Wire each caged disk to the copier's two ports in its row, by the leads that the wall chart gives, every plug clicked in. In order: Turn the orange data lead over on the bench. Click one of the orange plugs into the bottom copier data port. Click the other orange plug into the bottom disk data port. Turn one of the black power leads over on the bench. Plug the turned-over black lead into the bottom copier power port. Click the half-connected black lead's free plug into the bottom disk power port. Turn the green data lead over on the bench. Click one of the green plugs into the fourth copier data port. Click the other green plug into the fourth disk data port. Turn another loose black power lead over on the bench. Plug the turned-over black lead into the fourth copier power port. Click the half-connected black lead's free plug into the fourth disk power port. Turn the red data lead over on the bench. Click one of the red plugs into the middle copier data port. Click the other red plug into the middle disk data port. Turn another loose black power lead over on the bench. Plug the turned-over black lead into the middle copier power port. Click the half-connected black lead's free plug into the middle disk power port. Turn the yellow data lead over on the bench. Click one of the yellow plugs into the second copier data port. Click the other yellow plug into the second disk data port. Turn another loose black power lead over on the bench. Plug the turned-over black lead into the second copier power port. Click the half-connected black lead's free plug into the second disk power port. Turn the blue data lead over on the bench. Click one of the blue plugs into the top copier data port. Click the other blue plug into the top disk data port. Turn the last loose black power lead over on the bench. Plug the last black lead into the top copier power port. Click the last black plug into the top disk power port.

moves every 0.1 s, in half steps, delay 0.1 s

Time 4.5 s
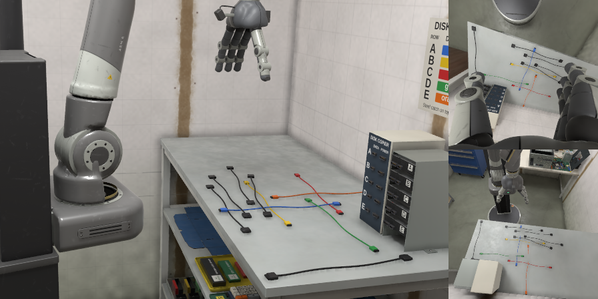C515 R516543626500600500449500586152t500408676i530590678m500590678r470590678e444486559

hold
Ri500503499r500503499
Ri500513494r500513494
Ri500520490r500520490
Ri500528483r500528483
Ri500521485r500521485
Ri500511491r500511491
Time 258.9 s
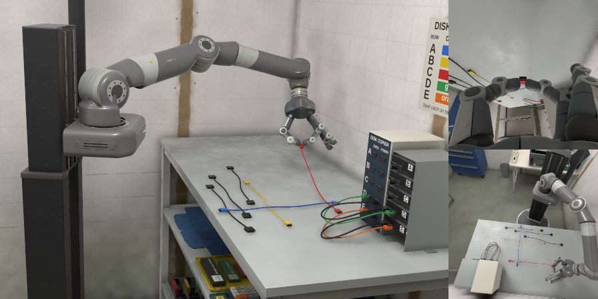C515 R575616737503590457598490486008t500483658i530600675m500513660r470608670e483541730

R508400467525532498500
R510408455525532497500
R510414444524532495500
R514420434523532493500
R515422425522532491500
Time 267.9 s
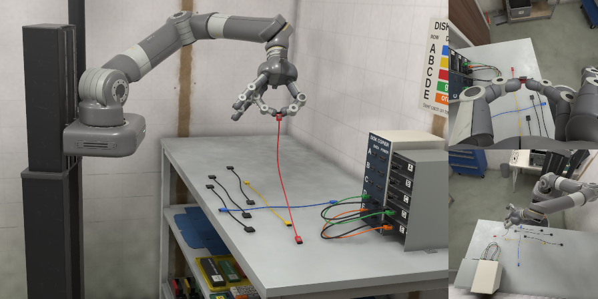C515 R539577629499574432400499500008t500483658i530616664m500514661r470615665e465530741

R504582574482512503500
R507584571482512503500i500501499r500502499
R507586566483512505500
R510588563483512505500
R511590560483512505500r500502498
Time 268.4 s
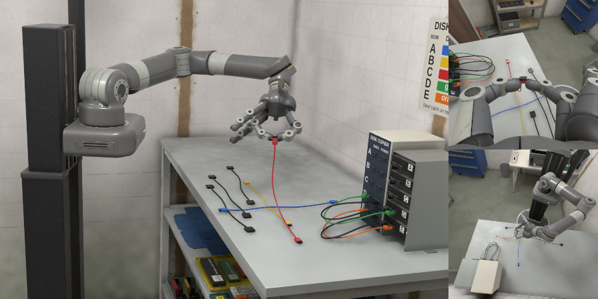C515 R541600648488560421401497512008t500483658i530617663m500514661r470618663e462560751

R515592559483512505500
R515594554484512504500
R516594550485512506500
R515588548485512506500
R516580545485510506500
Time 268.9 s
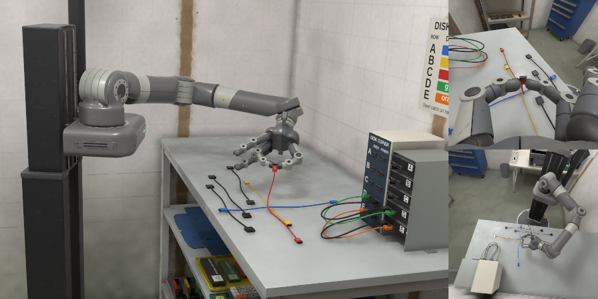C515 R544623662477546414403496523008t500483658i530617663m500514661r470616664e465580749

R516570541487510505500
R516562534493508503500
R515554531497504503500
R510538524
R508524514t500501500r500504497e511500491
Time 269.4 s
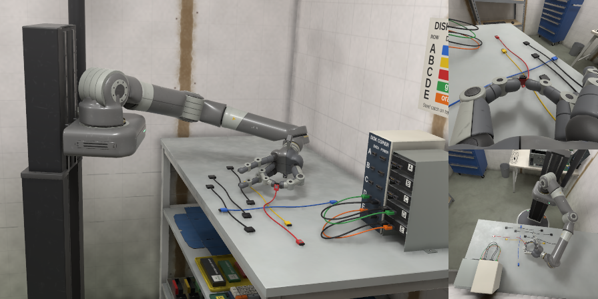C515 R548641673470537412405494531008t500483658i530617663m500514661r470616664e473593740

R505512507502500499500t500501500m500499500r500501499e509492496
Rt500499500m500501500r500499500
R500498500t500498500m500503500r500499501
Rt500497500
Rt500498500
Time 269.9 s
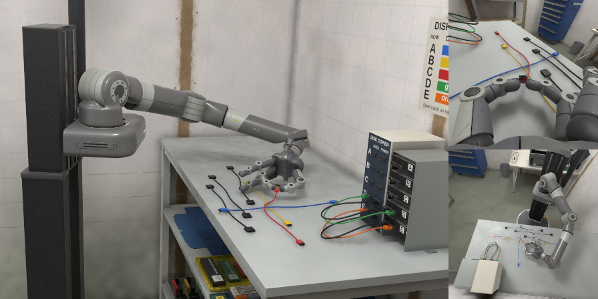C515 R548643674470537412405495531011t500481658i530617663m500516661r470617664e474592740

R501500502t500501500i500504497r500503497
R504500511t500501500i500505496m500500499r500505495
R509496522i500506495
R512484530r500505496
R511472532t500497500m500503500
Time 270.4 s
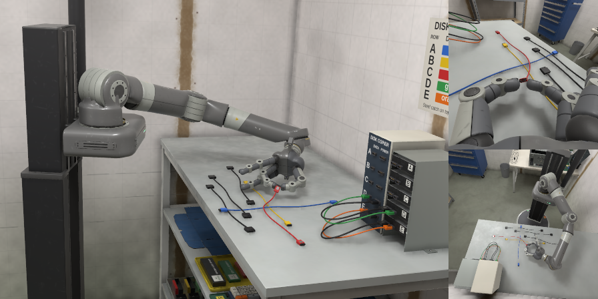C515 R550641678470537412405494530011t500482658i530623658m500516660r470617664e475591739

R509464527i500502499m500503500r500505496
R506462515r500505495
R503476507r500504496
R501492502r500504496
Ri500501499r500503497
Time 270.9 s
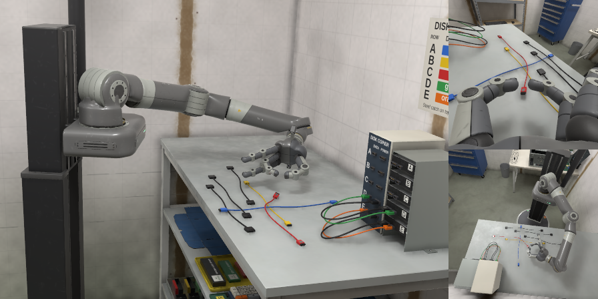C515 R551634683470538412405495530017t500479658i530623658m500519660r470620661e476586739

hold
Ri500502498
Rr500503497
Rr500503497
Rr500503497
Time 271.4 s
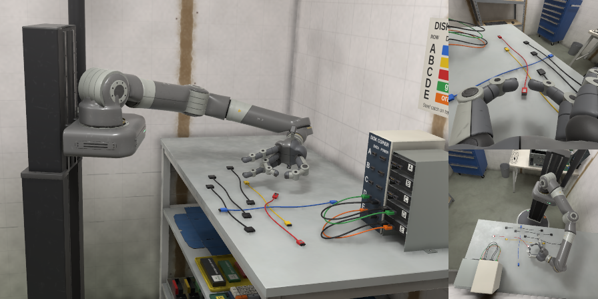C515 R551634683470537412405494531017t500479658i530623659m500519660r470618663e476587739

Rr500503497
Ri500503497
hold
hold
hold
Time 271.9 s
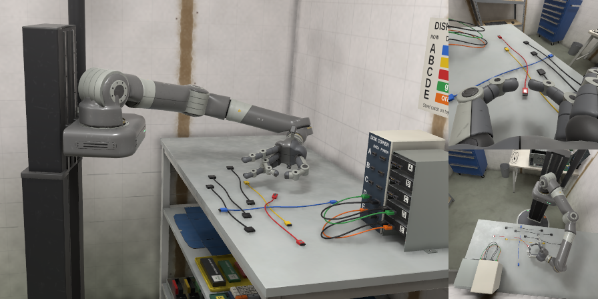C515 R551634683470537412405494531017t500479658i530622659m500519660r470616665e476587739

hold
Rr500506495
R500500500502500499500
R500500500507500497500
R497500499515502494500r500505496
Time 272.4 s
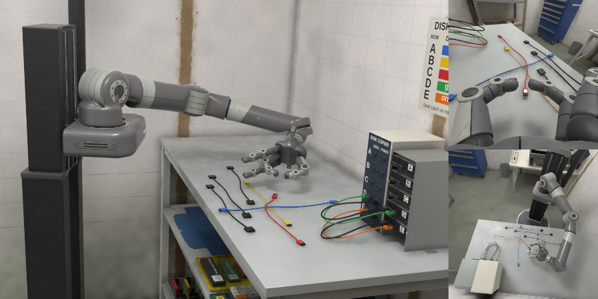C515 R552634683470539413405495530017t500479658i530622659m500519660r470618663e476586739

R496500495527504491500r500505496
R495500493538504487500r500505496
R495500493545506484500r500504496
R495502493549506482500
R494502491551506482500r500503497
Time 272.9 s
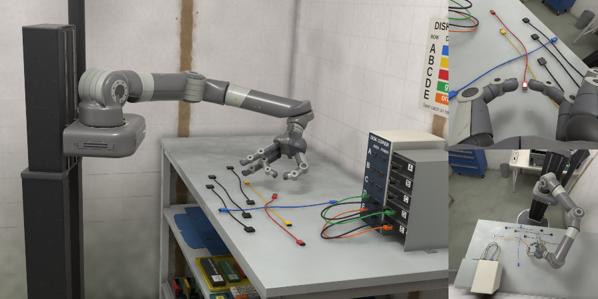C515 R550636681473571435406495533017t500479658i530622659m500519660r470622660e473571744

R494502491551506482500
R494502491551506482500
R494504491551504482500r500504496e506430487
R494504490551504482500e513430478
R494504490551506482500e521428466
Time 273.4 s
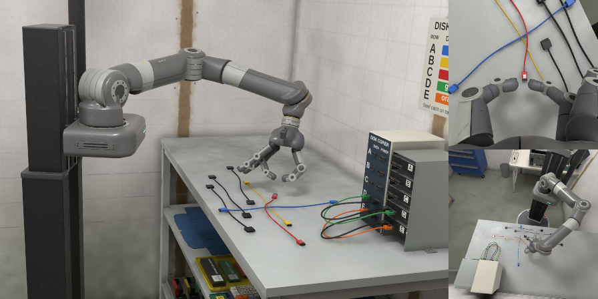C515 R549638680485596478407494536017t500479658i530622659m500519660r470622659e474552742

R494506490552506483500r500503497e527428455
R491508489552506483500e533432443
R494506490551506482500r500503497e538436433
R494506490551506482500e542442423
R494508490552506483500e546452412
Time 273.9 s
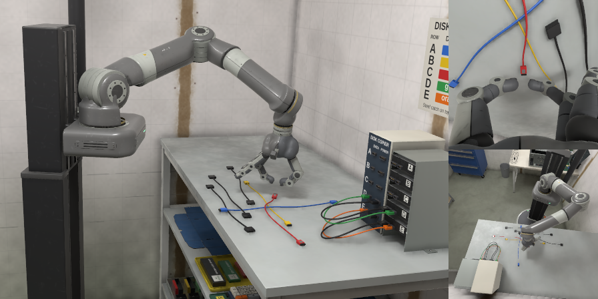C515 R548640679502597526408492537017t500479658i530622659m500519660r470621660e483534726

R494510490550506484500r500503497
R494510490547506483500
R494508491542506485500
R496506495530504490500r500503497
R497504497519502494500
